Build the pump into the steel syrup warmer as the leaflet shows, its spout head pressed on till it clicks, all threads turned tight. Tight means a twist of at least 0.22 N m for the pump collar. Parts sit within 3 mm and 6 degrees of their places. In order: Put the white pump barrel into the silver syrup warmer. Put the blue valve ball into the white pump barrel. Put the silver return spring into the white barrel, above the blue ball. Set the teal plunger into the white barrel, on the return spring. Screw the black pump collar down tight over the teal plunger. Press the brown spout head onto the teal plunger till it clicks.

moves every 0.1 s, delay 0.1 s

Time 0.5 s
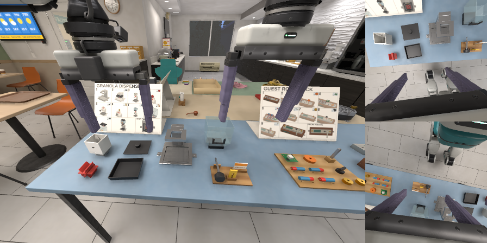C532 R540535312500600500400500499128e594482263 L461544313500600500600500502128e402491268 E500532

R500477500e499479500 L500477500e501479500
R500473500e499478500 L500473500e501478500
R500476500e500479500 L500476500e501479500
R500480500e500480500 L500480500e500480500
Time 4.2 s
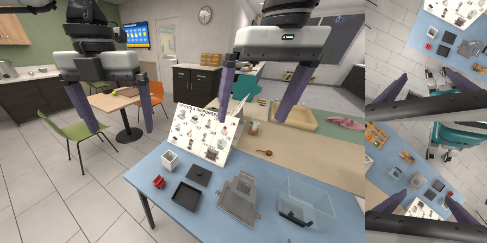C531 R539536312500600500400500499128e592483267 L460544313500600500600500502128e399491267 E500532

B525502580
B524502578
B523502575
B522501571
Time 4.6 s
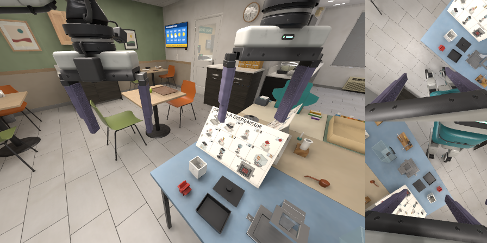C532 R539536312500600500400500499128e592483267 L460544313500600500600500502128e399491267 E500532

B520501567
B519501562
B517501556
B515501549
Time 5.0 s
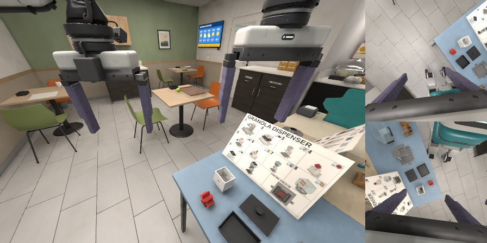C532 R539536312500600500400500499128e592483266 L460544313500600500600500502128e400491267 E500532

R501500499 B512500541
B510500533
B508500526
L501500500 B506500518
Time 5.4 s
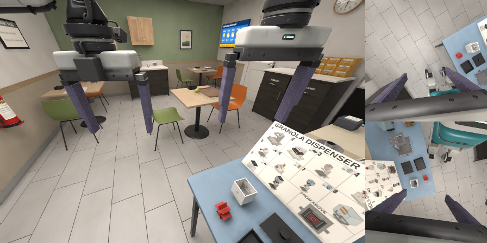C532 R539536312500600500400500499128e593483264 L460544313500600500600500502128e401491268 E500532

R501500500 L501500501 B503500509
hold
hold
hold
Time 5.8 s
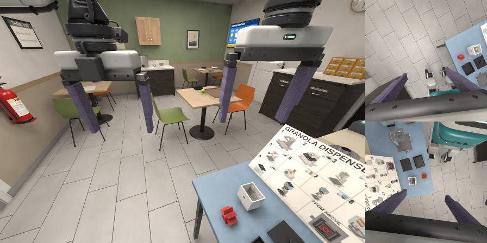C532 R540536312500600500400500499128e594483263 L461544313500600500600500502128e402491269 E500532

hold
R501501500500501500460
R507504499500506500460
R515508498501512500460
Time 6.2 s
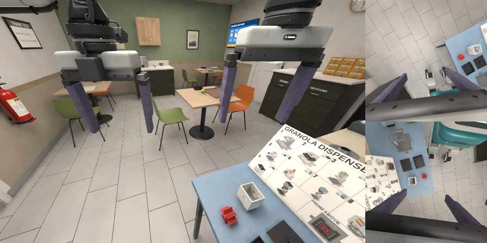C532 R540536312500600500400500501128e595483262 L461544313500600500600500502128e402491268 E500532

R526513496502520500500
R535517495502527500460
R540520494502531500460e535521487
R543522494502534500470e537527488
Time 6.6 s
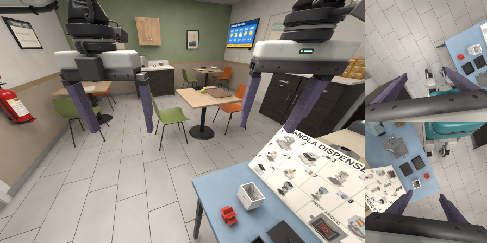C531 R552542311500600503406499534088e607488256 L461544313500600500600500502128e402491269 E500532

R545523494502535500500e535529486
R544522493502535500500e531529484
R544522492502535499500e529531484
R544522492502535499500e527533483
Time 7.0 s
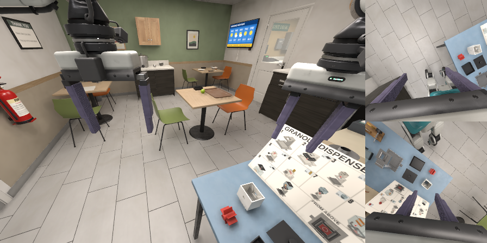C531 R572552308502600505436497577058e622502249 L461544313500600500600500502128e401491268 E500532

R543523491502535500500e524535482
R543523490502535500500e522537481
R542522488502535499500
R541522486503535499500
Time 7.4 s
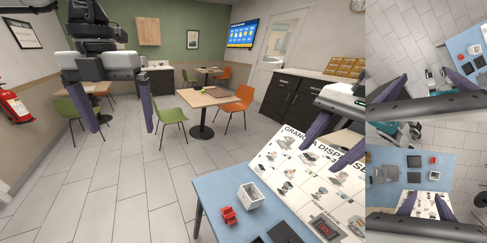C532 R591563304505600507484494599058e632518240 L461544313500600500600500502128e401491268 E500532

R540522485503535499500
R540522484503535500500
R539523482503535500500
R538523481503535499500
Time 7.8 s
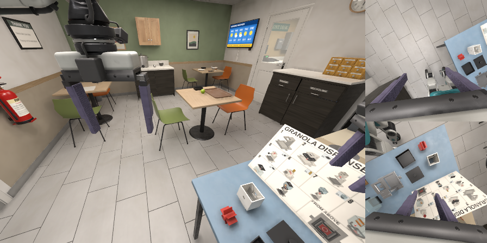C531 R609573297509599508537489592058e637536229 L461544313500600500600500502128e401491268 E500532

R537522479504534499500e501535473
R537522478504534499500e498530470
R537522476503535499500e496522469
R536522477504535499500e495515466
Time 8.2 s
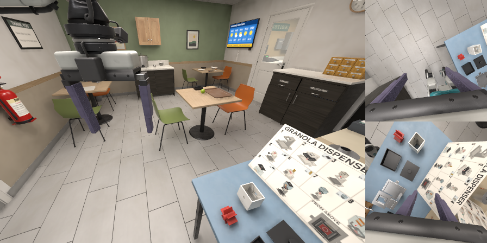C531 R625583288513599508578485560058e636550216 L461544313500600500600500502128e401491269 E500532

R536523477504535499500e494508465
R537522477504534499500e493502466
R537522478505534499500e492495468
R537523478505534498500e492490469
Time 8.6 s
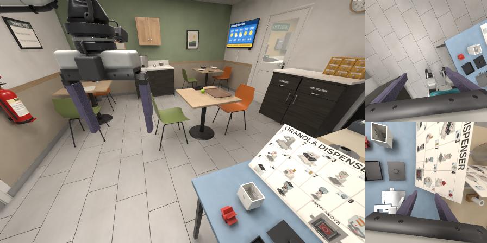C531 R641592278517598506598482511058e633551201 L461544313500600500600500502128e402491268 E500532

R538522479505534498500e493491477
R538522479505535498500e493499481
R538522480506535498500e494504487
R539523481506534498500e495505490
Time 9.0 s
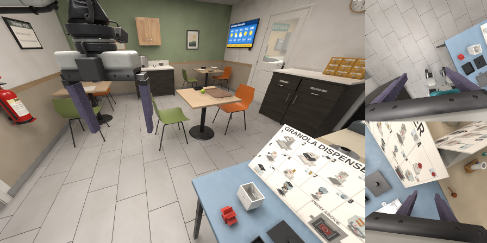C532 R658603268522598503589481459058e631550193 L461544313500600500600500502128e402491268 E500532

R539523481506534498500e497505495
R539522482506534497500e498504497
R540522483506534497500e499506500
R540522483506534497500
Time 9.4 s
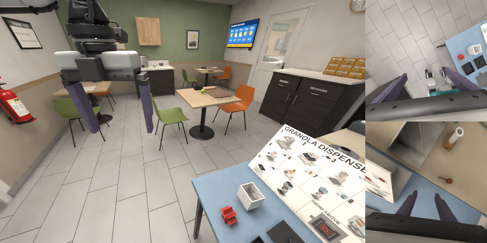C531 R675613260525597499555485418058e630552192 L461544313500600500600500502128e402491268 E500532

R540523484506534496500
R539523484506534496500
R539522485506534496500e505505515
R539522485506534497500e506507520
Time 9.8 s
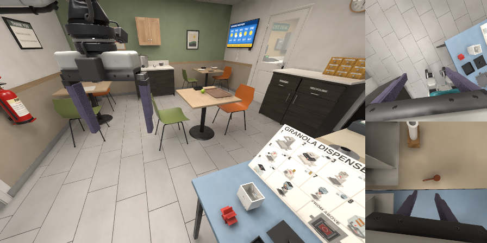C531 R693623253527596493506491401058e632553197 L461544313500600500600500502128e401491268 E500532

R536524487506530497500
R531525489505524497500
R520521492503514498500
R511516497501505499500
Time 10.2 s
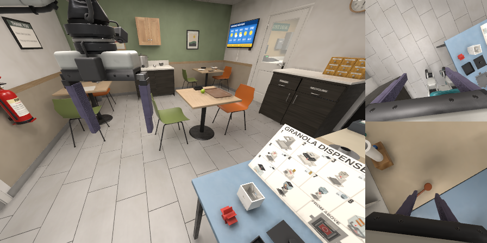C531 R707633247527596489465499406058e634553206 L461544313500600500600500502128e401491268 E500532

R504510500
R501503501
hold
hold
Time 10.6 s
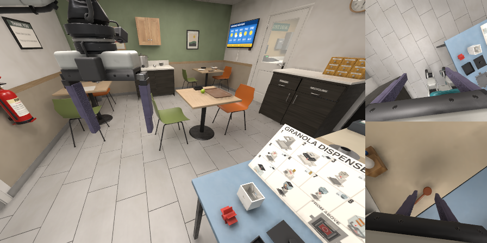C531 R709637246527596489463500407058e635553208 L461544313500600500600500502128e402491268 E500532

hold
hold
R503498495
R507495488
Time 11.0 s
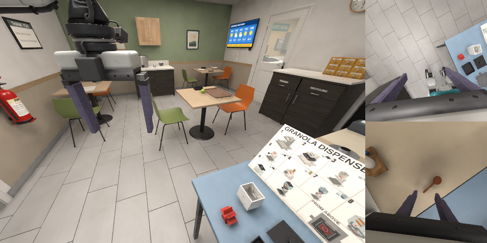C531 R709637246527596489463500407058e635553207 L461544313500600500600500502128e402491268 E500532

R511492479
R515490474
R516496475e498504498
R514504480500500499500
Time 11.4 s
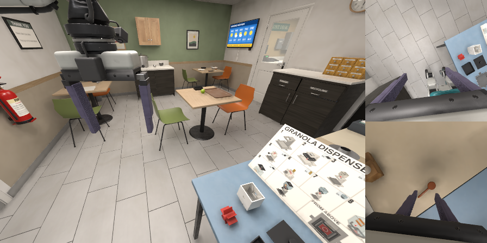C531 R715633237527596489463500407058e634554206 L461544313500600500600500502128e402491269 E500532

R510510488
R506510495
R503506500
hold
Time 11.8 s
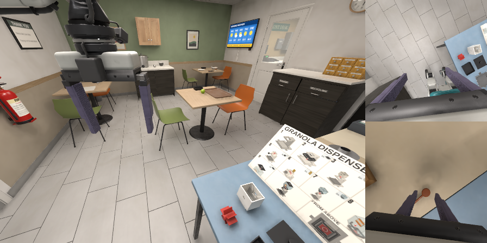C531 R718637232527596489463500407058e634555208 L461544313500600500600500502128e401491268 E500532

hold
hold
hold
R502507499
R503514498
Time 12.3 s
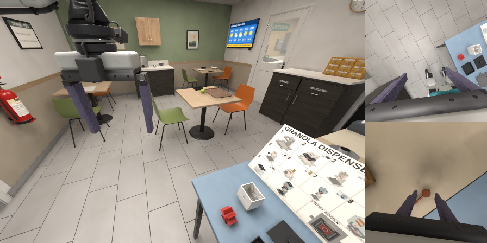C531 R719638232528596489463500407058e634555209 L461544313500600500600500502128e402491269 E500532

R505516498e500510512
R506515498e499515514
R506513498e497518515
R504511498e496519513
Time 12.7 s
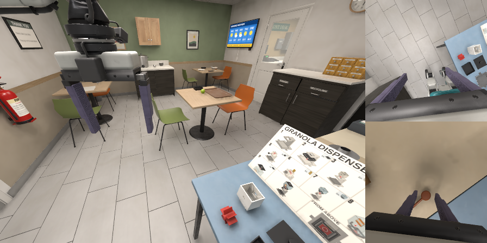C531 R721644231528596489463500407058e634561215 L460544313500600500600500502128e402491268 E500532

R500508499e498513507
hold
hold
R500500500500500500460
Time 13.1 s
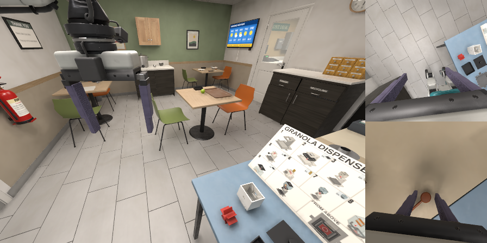C531 R721647231527596489463500407058e633564216 L461544313500600500600500502128e402491268 E500532

R500500500500500500460
R501500500500500500460
hold
hold
R500500500500500500460
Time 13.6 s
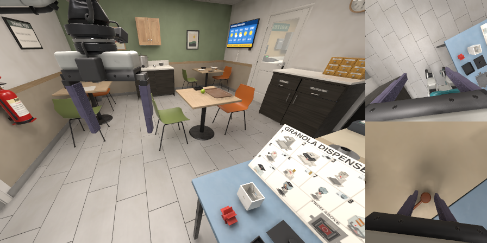C531 R721647231527596489463500407034e633564217 L461544313500600500600500502128e402491268 E500532

R499500500500500500490
R499500500500500500490
R500500500500500500490
hold
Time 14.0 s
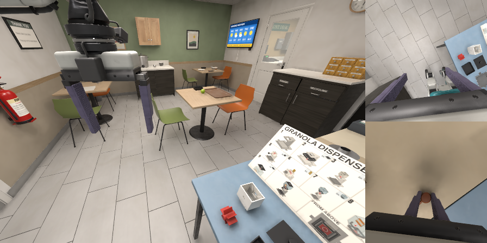C531 R721647231527596489463500407032e633564217 L461544313500600500600500502128e402491269 E500532

hold
hold
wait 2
R500491501
R498481502
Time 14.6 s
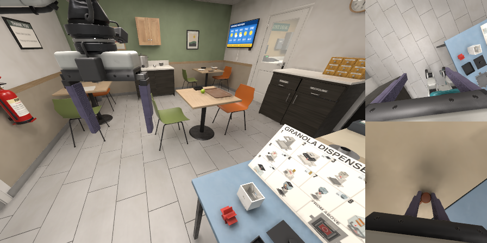C532 R721646231527596489463500407032e633563216 L460544313500600500600500502128e401491268 E500532

R489479505500496500500e497497472
R480481509500491501500e492502465
R476481511500489501500
R466480517500486501500
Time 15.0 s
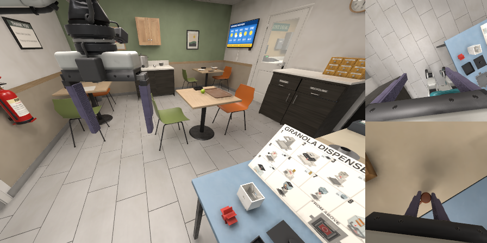C531 R714636235528596492473500404032e631563202 L461544313500600500600500502128e402491269 E500532

R456479521500481501500e485505464
R450477523500479501500e484505467
R448477525500478502500e486502474
R448478526500477502500e489501481
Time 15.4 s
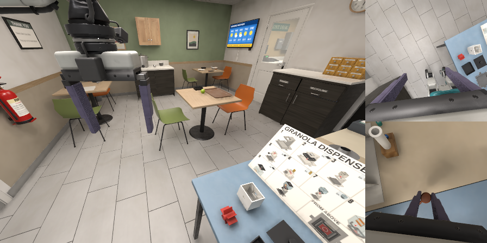C531 R694626244530595501503500400032e624564187 L461544313500600500600500502128e402491269 E500532

R448478527500478502500e492500486
R448477527500478502500e495497490
R448477527500477502500e497497494
R449477528500477502500e500498499
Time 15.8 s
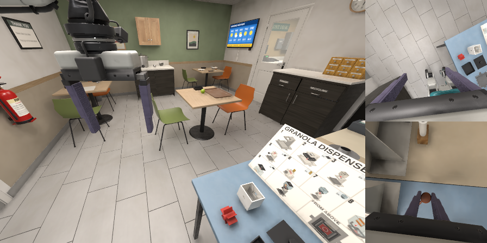C531 R671616256527596510536499407032e621563182 L461544313500600500600500502128e402491269 E500532

R449477529500477502500e503497503
R449477530500477502500e506496507
R449477530500477502500e509495512
R449477530500477502500e512495517
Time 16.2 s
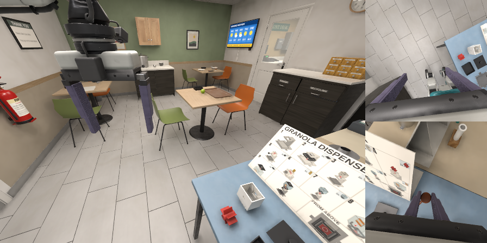C531 R649606268521596518565500424032e624561184 L461544313500600500600500502128e402491269 E500532

R450476530500477501500e514493521
R450476530500477501500e516491526
R449476530500477501500e517489530
R448476528501477501500e516487532
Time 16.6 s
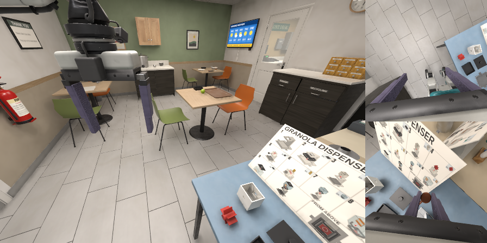C531 R627595280514596523587499451032e630557195 L461544313500600500600500502128e402491268 E500532

R447475527501478501500e515483537
R446476526501478501500e514481541
R446476524500477501500
R446476523500477501500
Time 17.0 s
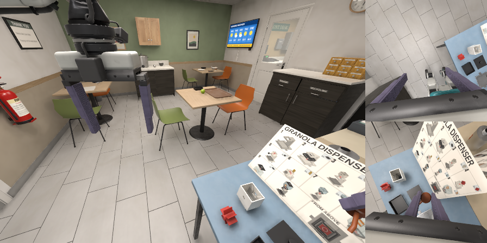C531 R604584291505596527598499483032e636548213 L460544313500600500600500502128e402491268 E500532

R446476522501478501500
R445477520501478502500
R444477519501478502500
R444476519501478501500
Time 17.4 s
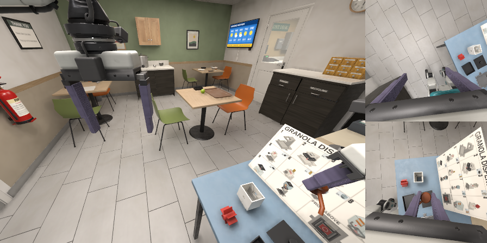C531 R580574299496596528599500516032e636534233 L461544313500600500600500502128e402491269 E500532

R444476519501479501500e487465545
R448478517501481501500e484467539
R455481514501483501500
R467486511501487501500
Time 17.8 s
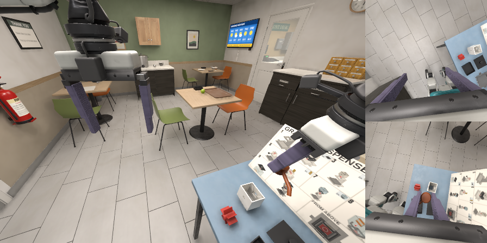C531 R558565306488596526590500543032e629520252 L461544313500600500600500502128e402491268 E500532

R478491508501491501500
R489495504501495501500
hold
hold
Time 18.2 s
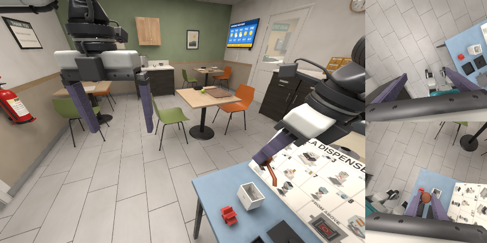C531 R552562308485596525586500551032e626518256 L461544313500600500600500502128e402491268 E500532

R500500500
hold
B502500505
B507500514
B512500525
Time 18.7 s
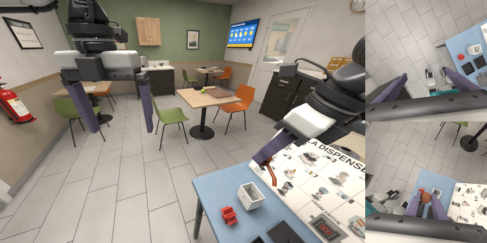C531 R552562308485595526586500551032e626518258 L460544313500600500600500502128e401491269 E500532

B518501536
R499500501 B523501545
B527501554
L499500500 B530501562
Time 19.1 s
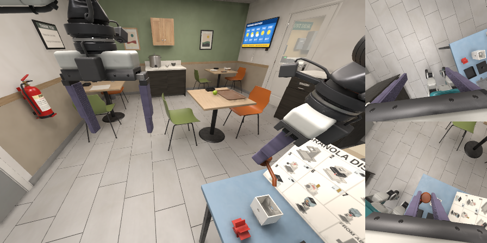C531 R552562308485595525586500551032e625517261 L460544313500600500600500502128e400491268 E500532

L499500500 B533502568
R499500501 B535503572
B537503576
R499500500 L499500500 B538503578
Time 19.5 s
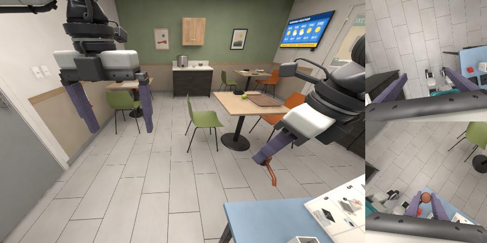C531 R552562308485596525586500551032e624517263 L460544313500600500600500502128e399491267 E500532

B538503578
B537503577
B536502574
B534502570
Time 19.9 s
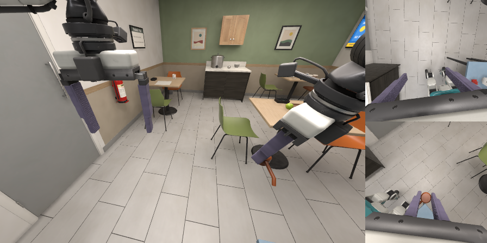C532 R552562308485596525586500551032e625517262 L460544313500600500600500502128e400491267 E500532

B531502564
B528502557
L500500499 B524501548
B519500539
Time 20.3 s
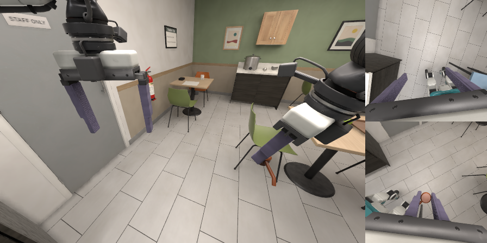C532 R552562308485596525586500551032e625517260 L460544313500600500600500502128e400491268 E500532

R501500499 B514500529
B509500519
B504500508
R501500499 L501500500
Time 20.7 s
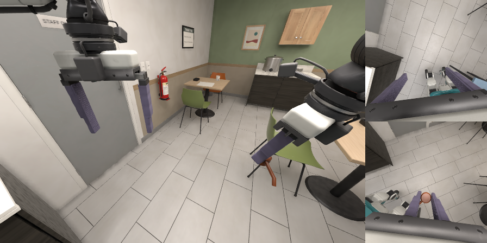C532 R552562308485596525586500551032e626517256 L460544313500600500600500502128e401491268 E500532

hold
hold
hold
hold
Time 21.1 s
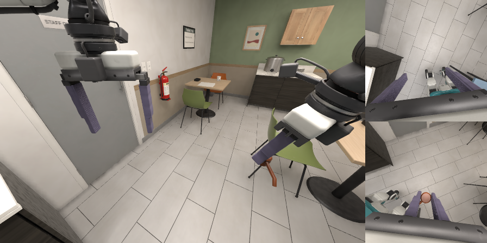C531 R552563308485595526586500551032e626518256 L461544313500600500600500502128e402491269 E500532

B503500496
B508500489
B515500481
B521499474
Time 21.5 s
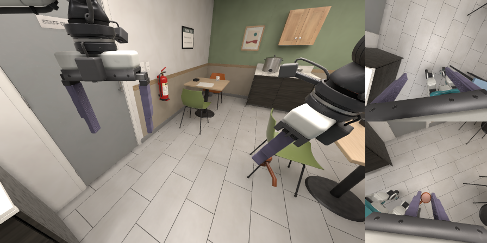C531 R552562308485595526586500551032e627518257 L461544313500600500600500502128e402491271 E500532

B527499466
R501500500 L501500501 B533499458
B538499451
L501501501 B543498445
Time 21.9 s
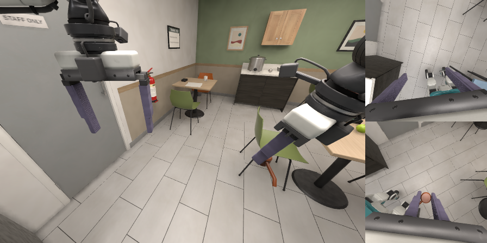C531 R552562308485595526586500551032e627518256 L461544313500600500600500502128e403491273 E500532

B547497440
R501501500 B552497435
B555496430
L501500501 B558496425
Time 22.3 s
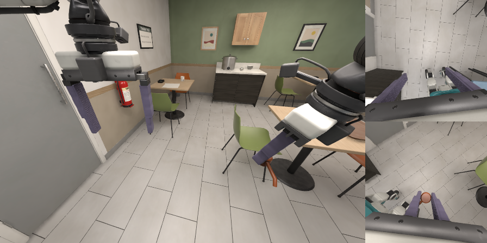C531 R552563308485595526586500551032e628518256 L461544313500600500600500502128e404491275 E500532

B560496422
R502500500 B562496420
B564495419
B564495418
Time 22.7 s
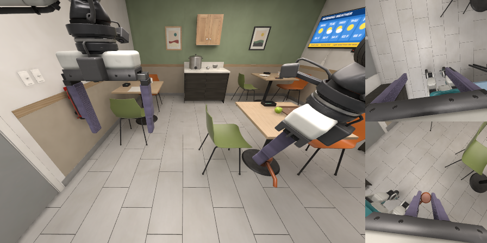C531 R553563308485595526586500551032e628518255 L461544313500600500600500502128e404491275 E500532

B564495418
B563495419
B562495420
R500500500 B560496423
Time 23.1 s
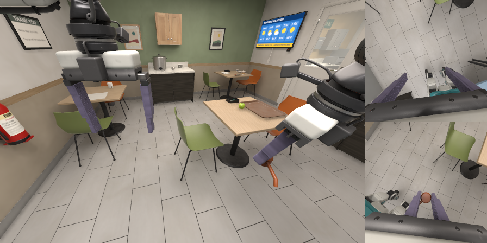C532 R553563308485595526586500551032e628518255 L461544313500600500600500502128e404491275 E500532

B558496426
B555496430
B551497435
B546498440
